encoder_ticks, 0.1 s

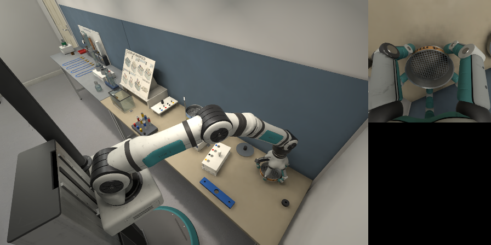R joints 16 70 58 0 52 -28, 723 -187 832, 0 0 -100, 98 21 0, 103, tips 0 -60 147, 56 -18 146, 35 48 147, -35 48 147, -56 -18 147. Torso joints 751. Base. Camera 139 -397 1696, 33 64 -69, 85 -53 -9
2228,2842,2710,2048,2639,1727,103,0,-60,147,56,-18,146,35,48,147,-35,48,147,-56,-18,147,751,0,0,2048

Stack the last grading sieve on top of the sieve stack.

2228,2843,2709,2048,2640,1727,84,0,-50,146,34,-11,143,21,29,144,-22,29,144,-34,-11,144,751,0,0,2048
